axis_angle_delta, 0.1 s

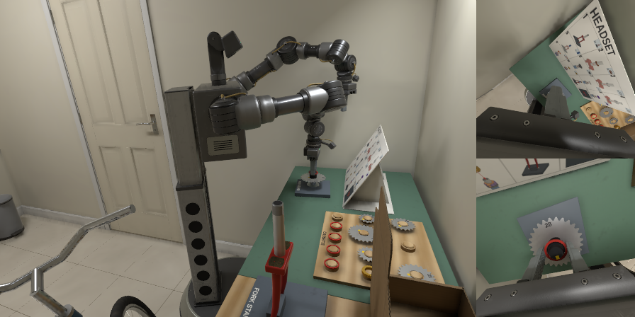R 453 32 864, 0 0 -100, -41 -91 0, 42. L 631 140 1124, 0 0 -100, 30 -95 0, 0. Base. Camera 79 -1183 1390, 2 94 -33, 100 -5 -8

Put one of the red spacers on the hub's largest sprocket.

right position: -0.1 0.0 -0.4; gripper: 3.1
left position: 0.0 0.0 0.0
base: 0.0 0.0 0.0
